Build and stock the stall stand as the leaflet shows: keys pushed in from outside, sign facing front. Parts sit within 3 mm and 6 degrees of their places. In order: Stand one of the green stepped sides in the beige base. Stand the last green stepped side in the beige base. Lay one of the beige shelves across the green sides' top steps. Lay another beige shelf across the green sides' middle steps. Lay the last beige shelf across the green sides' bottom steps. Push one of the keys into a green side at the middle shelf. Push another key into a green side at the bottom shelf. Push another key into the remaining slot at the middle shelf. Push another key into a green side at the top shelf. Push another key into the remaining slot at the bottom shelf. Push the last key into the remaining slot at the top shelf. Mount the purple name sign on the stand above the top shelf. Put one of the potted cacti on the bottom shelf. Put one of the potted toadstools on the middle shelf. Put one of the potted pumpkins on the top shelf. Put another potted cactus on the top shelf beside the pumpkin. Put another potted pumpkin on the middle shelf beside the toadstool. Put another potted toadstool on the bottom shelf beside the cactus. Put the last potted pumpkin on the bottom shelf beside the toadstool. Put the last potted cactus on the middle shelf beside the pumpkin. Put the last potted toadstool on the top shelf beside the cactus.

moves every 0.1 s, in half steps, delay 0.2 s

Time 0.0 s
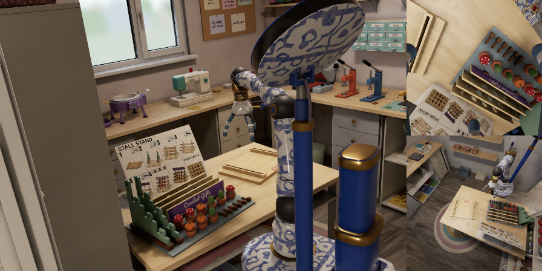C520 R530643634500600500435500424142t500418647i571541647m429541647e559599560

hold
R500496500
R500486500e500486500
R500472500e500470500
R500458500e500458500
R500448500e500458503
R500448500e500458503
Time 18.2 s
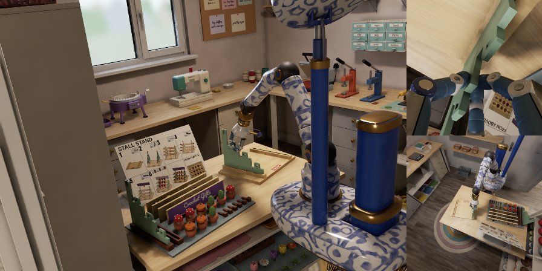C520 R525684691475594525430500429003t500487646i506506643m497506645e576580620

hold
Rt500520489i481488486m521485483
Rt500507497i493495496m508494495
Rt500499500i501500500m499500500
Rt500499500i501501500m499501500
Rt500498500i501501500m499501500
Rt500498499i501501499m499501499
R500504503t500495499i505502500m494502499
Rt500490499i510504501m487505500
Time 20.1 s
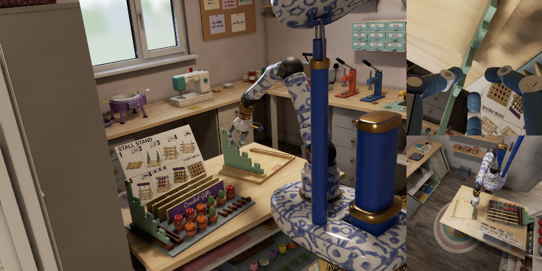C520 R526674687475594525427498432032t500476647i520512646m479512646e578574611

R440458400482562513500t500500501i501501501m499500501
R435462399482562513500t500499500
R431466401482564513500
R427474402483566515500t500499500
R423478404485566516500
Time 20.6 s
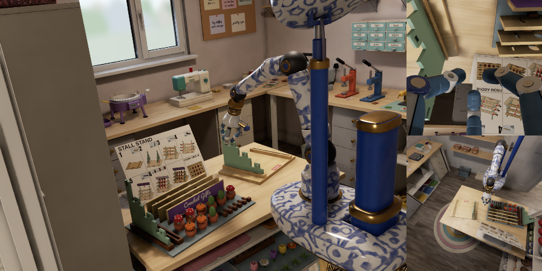C520 R512659660476594525404480483026t500479647i518510647m482510646e576566591

R419482406485566516500
R415488408485568516500
R410494411483568517500
R408500413483568517500
R407504417486566517500
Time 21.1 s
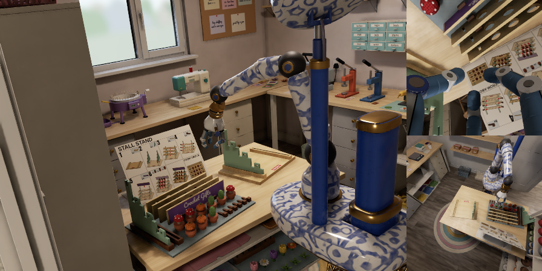C520 R491653633479594526415469543028t500478647i519511647m481510647e572565583

R405508418486566517500
R405512418485566519500
R405516420486566520500
R405520423486566520500
R404522422485568521500
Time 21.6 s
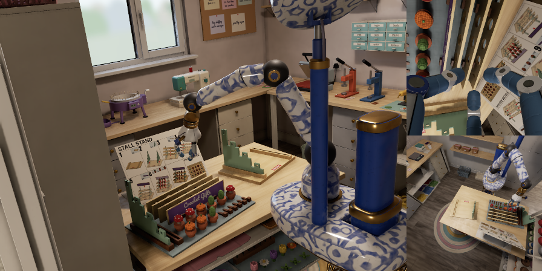C520 R468653612480594526456468584028t500478647i519511647m481510647e555571579

R405524420486568524500
R405524420486568524500
R406528422484570526500
R411532423483570527500
R422538432483566527500
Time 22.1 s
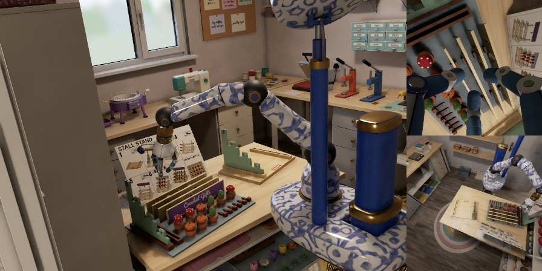C520 R440659588479594527525479594028t500478647i519511647m481510647e534586569

R437546444486558524500
R461558469492536517500
R486560491
R500540503
hold
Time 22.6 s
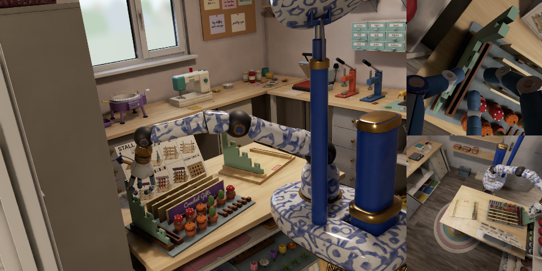C520 R421669571476593528572499569028t500478647i519511647m481510647e519608560

hold
R503500505499500502500
hold
hold
R502502504
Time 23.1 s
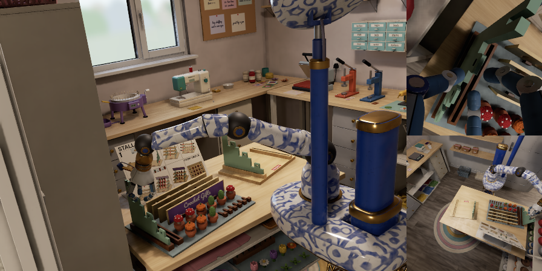C520 R421674571474593527573500569028t500478647i519511647m481510647e519608559

hold
R505514504
R509536502
R507550501t500505500i495497500m505498500
R504550501
R503538503t500505500m505497500
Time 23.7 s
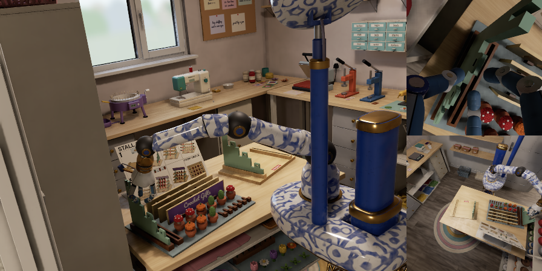C520 R421676571474593527573500569028t500478647i519511647m481510647e519607559

R503520503t500505500i495497500m505497500
R503508503t500505500i495497500m505497500
Rt500505500i495497500m505497500
Rt500501499i498498499m502499499
Rt500511494i487491491m513492491
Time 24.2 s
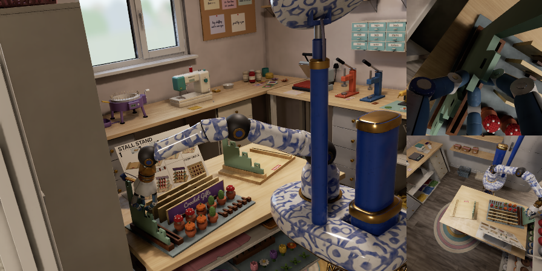C520 R422685571474593527573500569014t500485647i513508647m487507647e518609558

Rt500520488i476485482m524485482
Rt500527483i471482475m529482475
Rt500527483i477483479m523483480
R505498504i478483480m522483480
Rm522482480
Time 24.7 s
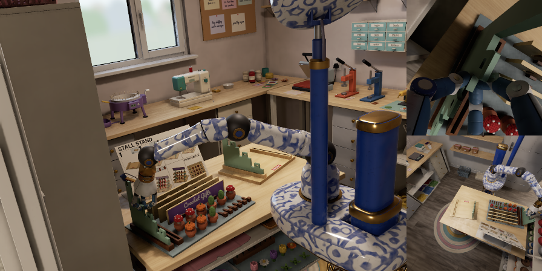C520 R422686571474593527573500569004t500486646i505505644m494505644e518609558

Ri478482480
hold
R503500503i479482480m521481480
R503494503
R503472503
R505448507i480481481m520480481
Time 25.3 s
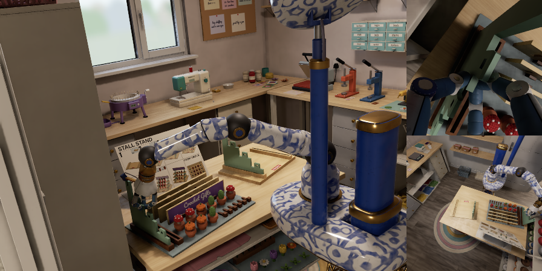C520 R422685571474593527573500569003t500487646i505505644m495505644e519609558

R514434527
R525434551498500499500
R534438579498500496500
R541442595497500495500
R547446605t500527483i481481482m519480482
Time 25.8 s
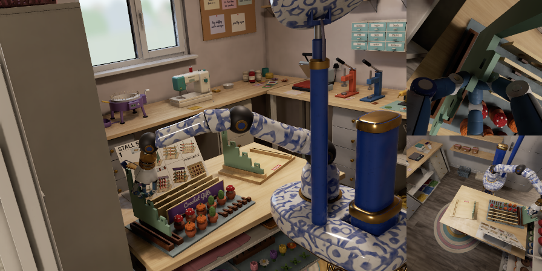C520 R424674574474593527573500569003t500486646i505505644m495505644e522601561

R551450608498500496500
R553454610499500494500
R554460608499502494500
R558462606498502496500t500527481i482480482m518479482
R561462606498502496500
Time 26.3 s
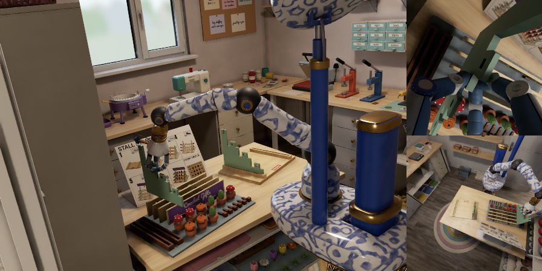C520 R436658602477594525572499569003t500486646i505505644m495505644e531589573

R562462604
R564464603501502496500i483481483m517479483
R568462601
R568460601500502497500
R567458598501502498500t500528482i484481484m516479484
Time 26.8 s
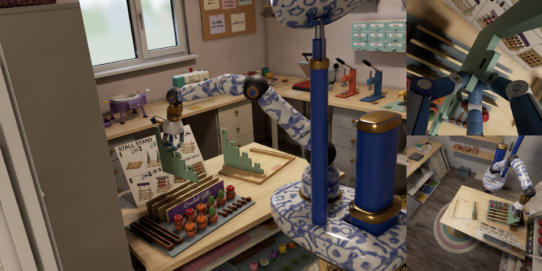C520 R451649627480595525573498568003t500486646i505505644m495504644e540582584

R569458597
R571456593
R573456595503502500500
R574458593t500529481i485480485m515479484
R576460590504500498500
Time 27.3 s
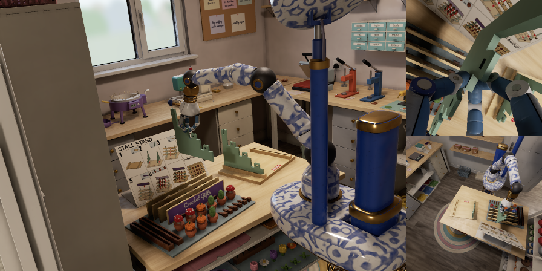C520 R471637654482595526574496567003t500486646i506504644m494504644e549578593

R579462590504500498500
R584466591506500499500
R586472590504500498500i486480485m514478484
R588480589504500498500
R589492587504500498500
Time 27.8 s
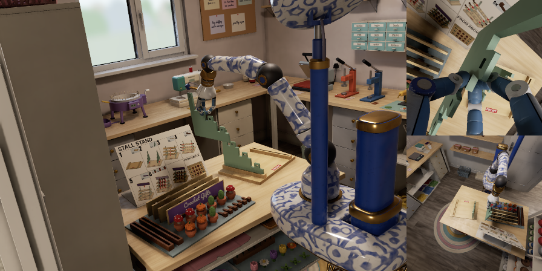C520 R491626678483594529574493567003t500486646i506504644m494504644e557577601

R590502586504500495500t500529480i487480486m513478485
R591516584502498494500
R590530583502498494500
R590542580501498496500
R586550578501498496500
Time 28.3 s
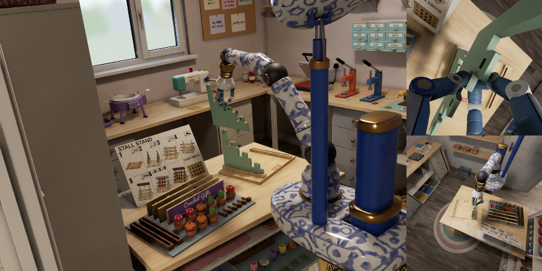C520 R515624700485594532573489567003t500486646i506504644m494504644e563579611

R583562572501496496500i488479486m512478485
R581568568501496493500
R581572565501496493500
R578576563501494493500
R577578560502494494500
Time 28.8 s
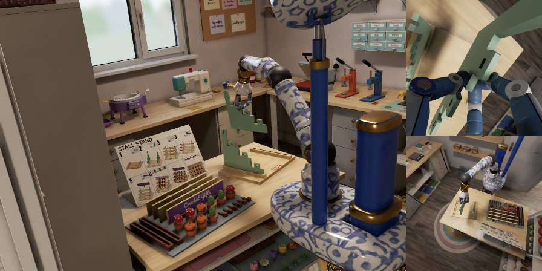C520 R538639719489594531571485569003t500486646i506504644m494504644e569585624

R577580557503492493500
R575582553503492493500
R566580548502492491500
R542574534502494494500
R517562517
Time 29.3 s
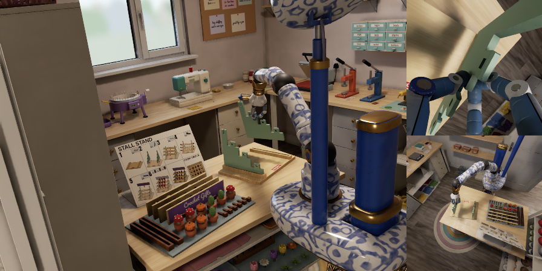C520 R559659733492594532565480573003t500485646i506504644m494504644e576595635

R505536507t500530479i489479487m512479486
hold
R499504504
hold
R497504503501500498500
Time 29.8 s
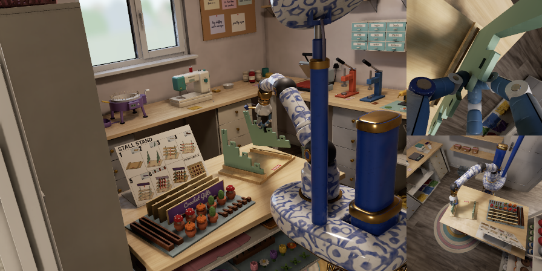C520 R565672737494594533562478575003t500485646i506504644m494504644e578600639

R494512501505498494500
R488520496509496492500
R490520497
R496518502503498497500
R501518506
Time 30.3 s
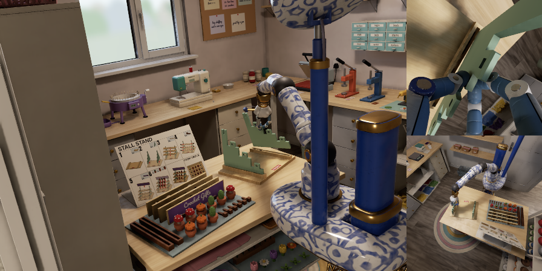C520 R564674737497593536560473575003t500485646i506504645m494504644e575598637

R499514504
R497510500
R497508497499500502500
R497506500495502503500
R501504508491502508500t500531478
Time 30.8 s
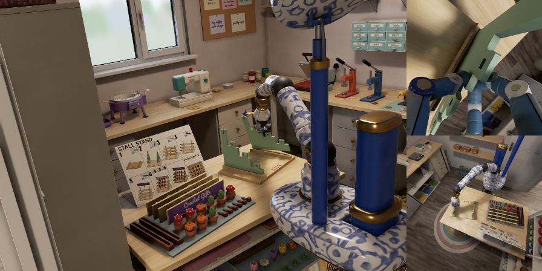C520 R563677736497593537559471575003t500485646i506504645m494504644e574598637

R508504519486502514500
R516504528482502519500
R517508537481502521500
R515512538484502520500
R517518527493502518500
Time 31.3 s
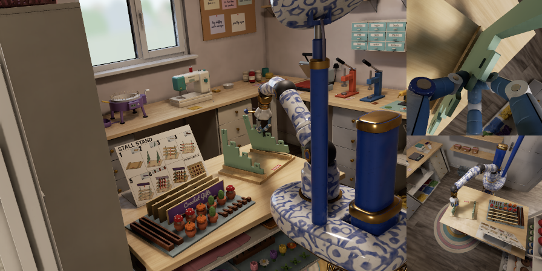C520 R563678737491595531563481576003t500485646i506504645m494504644e579605642

R520522511502500517500
R520522501507498513500
R517520498507500511500
R508516499
R503512503
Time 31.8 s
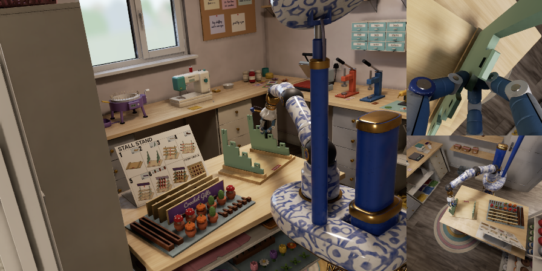C520 R568682742477594524565497576003t500485646i506504645m494504644e587614648

R501510506500500500500
hold
hold
Rt500525484i489487490m511487490
Rt500509496i497495498m503495498
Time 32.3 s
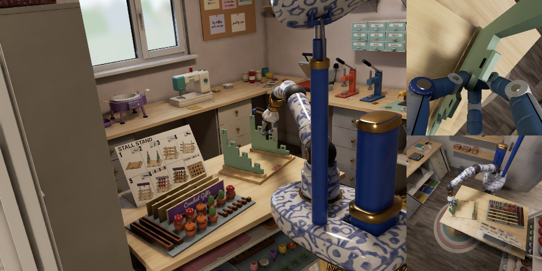C520 R569684741473592527565497576003t500486646i506504645m494504644e589611647

Rt500499500i501500500m499500500
Rt500498500i501500500m499500500
Rt500498500i502500500m498500500
Rt500498500i502500500m498500500
R499504504t500495500i507503500m493503500
Rt500491500i514507501m487507501
Ri512506501m488506501
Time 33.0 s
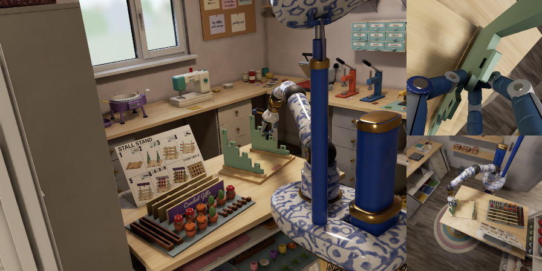C520 R569684741473593527565497576010t500482646i508506645m492506645e589611647

Rt500497500i508504501
R502498504t500501500m497502501
R508478499
R513456490
R509444479498496499500
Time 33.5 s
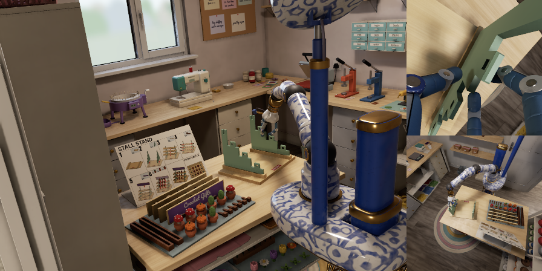C520 R569684740473593527565497576032t500475646i520512646m480512646e589610646

R494444469498490496500t500502500i499499500m502499500
R461458450496480489500t500502499i497498499m503498499
R429474432494472485500t500508497i490494496m510493496
R412484424494468485500t500501500i499500500m501499500
R411492423493466487500t500506498i494496497m507496497
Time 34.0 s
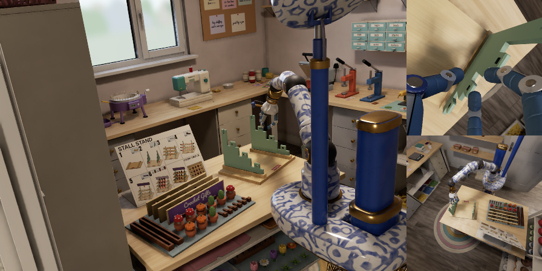C520 R566670730476594523557495582028t500477646i519511646m481511646e588598640

R412494418493466487500t500498502i504502502m496502502
R412494418493468487500t500501500i498499500m502499500
R413496417493468489500t500497502i504502503m495503503
R415498418493468489500
R413502420493468489500m497502501
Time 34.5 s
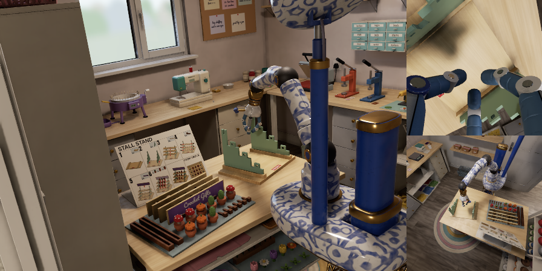C520 R545668710481597514532493594021t500481646i516509645m485509645e577587628

R410506420495468491500
R409510424496468492500
R409516424496468492500
R407522427496470492500e464500478
R407526427498470493500e461506481
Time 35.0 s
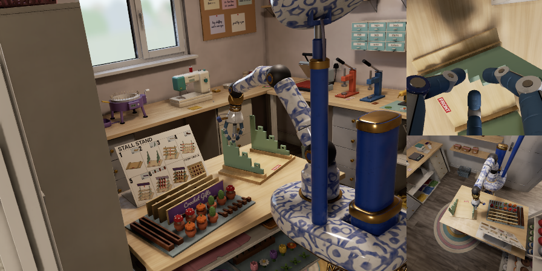C520 R519668686488599505500495600026t500479647i518510647m482511647e567582619

R409528429497470495500e454510481
R409528429497468495500
R407530427498468496500
R410532427499470494500
R412530424501470496500
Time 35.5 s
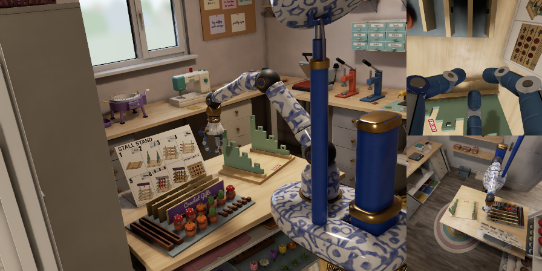C520 R494675665494600500471498596026t500479647i518510647m482511647e556585615

R414528422500470497500
R416528419500470497500
R416530419500470497500
R419534419501470498500
R427540425501472498500
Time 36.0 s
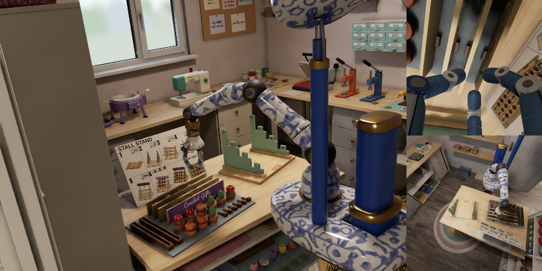C520 R474682646498600500448499586026t500479647i518510647m482511647e542592610

R451548450501480498500
R475550477500490500500
R494534495
hold
hold
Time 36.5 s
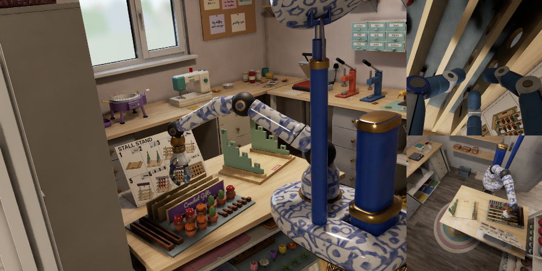C520 R458692630501600500432500573026t500479647i518510647m482511647e530602605

R500502503
R500502503
hold
R500502503
hold
hold
R500502503
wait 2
R497518503
R495532503500498500500t500503500i497499500m502499500
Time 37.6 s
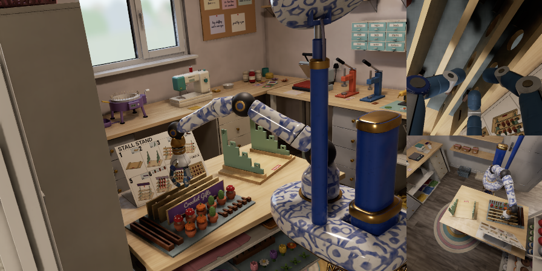C520 R458694630500600500432500573026t500479647i518510647m482511647e530603605

R495534503t500505500i495498500m504497500
R499528502t500505500i495497500
R500518503500500503500t500505500i495497500m504497500
R500510503t500505500i495497500m504498500
Rt500501500i495497500m504498500
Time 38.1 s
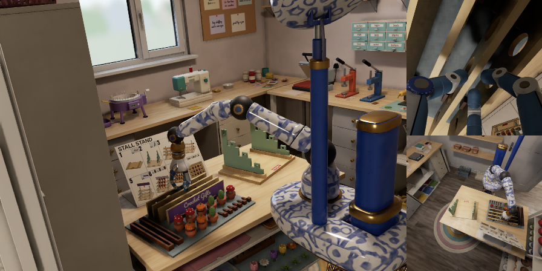C520 R457700630500600500431500573018t500483647i515509647m485509647e528606606

Ri494496500m501500500
Rt500499499i494496499m499500499
Ri494495499
Rt500508497i491494494m509495496
Rt500519491i480487485m521488488
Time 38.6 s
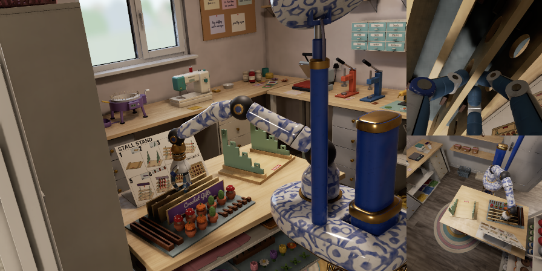C520 R456701630499600500431499573012t500484647i509506648m488508647e528606606

Rt500527484i472482473m530483477
Rt500527483i473481473m527483477
R500496503
R500472503t500526484i474482475
R502444504500502500500
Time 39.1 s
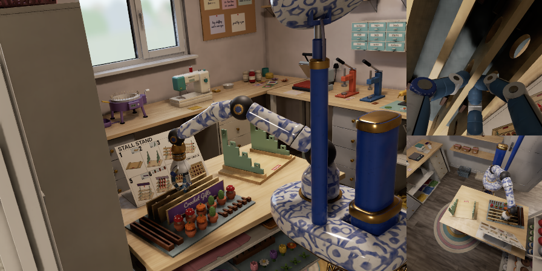C520 R457701630499600500431499573003t500486646i504505646m494505644e528606606

R510424513499506502500
R521418528497514507500i473482474
R543420545496530515500
R565424560494544521500
R578434566488554524500
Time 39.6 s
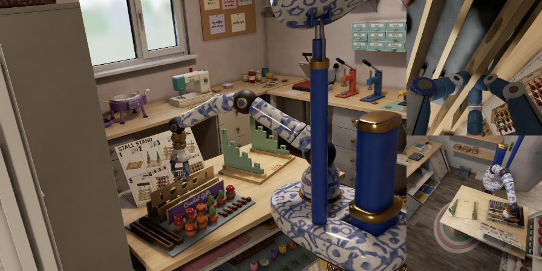C520 R458686632497600500435498576003t500486646i504505645m494505644e533598605

R582444564484558526500
R583452557483560525500
R582458551480560525500
R581464550480558525500
R579468551480556525500
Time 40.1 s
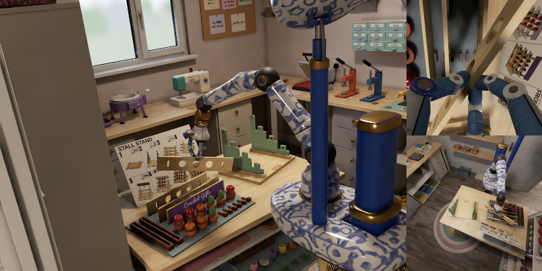C520 R477669647474596497479497598003t500486646i504505645m494505644e557580607

R576472549479556526500
R576474549477556528500
R576478549477554528500
R575482550476554530500
R572486551476552530500
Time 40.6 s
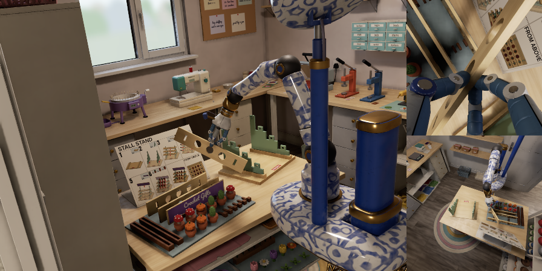C520 R497660659450586501530517594003t500486646i504505645m494505644e575571604

R571488552476550532500
R568492553478548534500
R567496554477546535500
R564502554478544536500
R561506555479544539500
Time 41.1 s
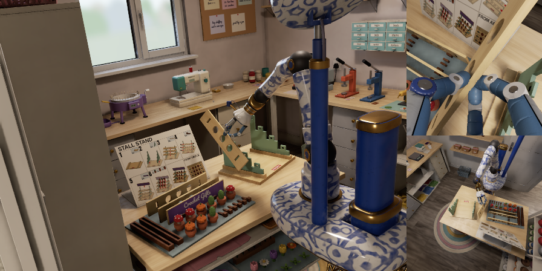C520 R514655671431572511558545568003t500486646i504505645m494505644e586568603

R561510555480542541500
R563514556482540542500
R562518557482538542500
R560522556483536543500
R557526557488534544500e539534547
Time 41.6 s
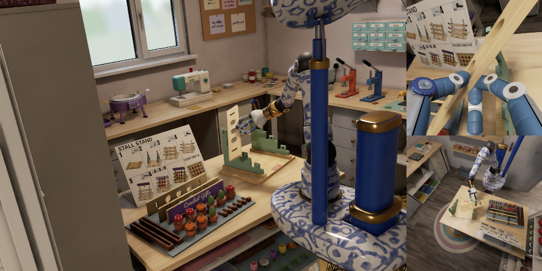C520 R532656686418547532555578529003t500486646i504505645m494505644e594572610

R557530557489534545500
R556532555489532545500
R551536554492530545500
R543538552494526542500
R527540550498522534500
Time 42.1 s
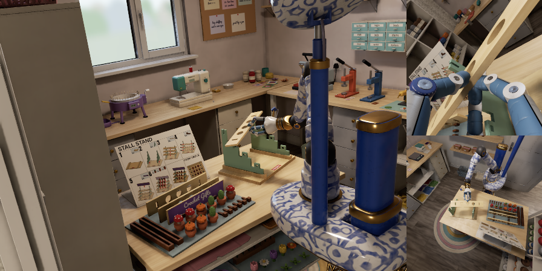C520 R547662701418519554525597504003t500486646i504505645m494505644e605583625

R500544541501514521500
R478544534501506508500
R478528521
hold
hold
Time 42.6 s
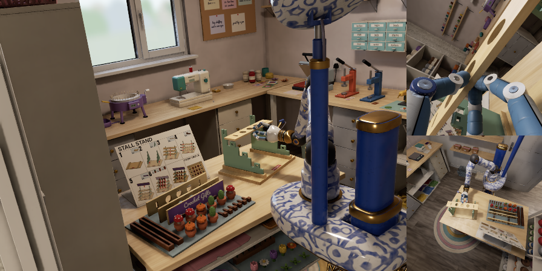C520 R551672713425500566500600500003t500486646i504505645m494505644e610600639

hold
hold
R500504503
R499506504503500500500
R495510506506500499500
R494514508506500499500
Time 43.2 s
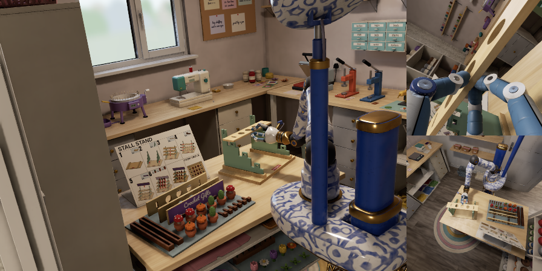C520 R550672713425500566500600500003t500486646i504505645m494505644e609600639

R494512508
R495510509
R498510506
R499512504
R500512503
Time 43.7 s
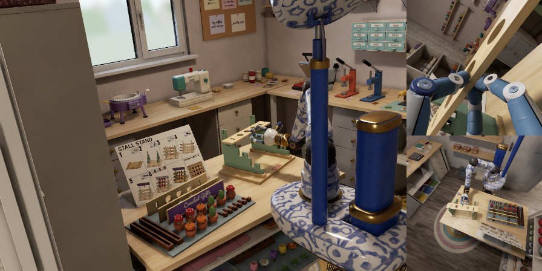C520 R548675714425498566501600503003t500486646i504505645m494505644e609604642

R500514503
R502518504
R502520504
R500522503
R500522503
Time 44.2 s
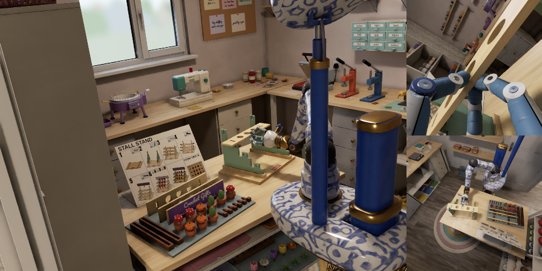C520 R548678715425498566501600503003t500486646i504505645m494505644e609606643

R500520503
R500516503
R500512503
hold
hold
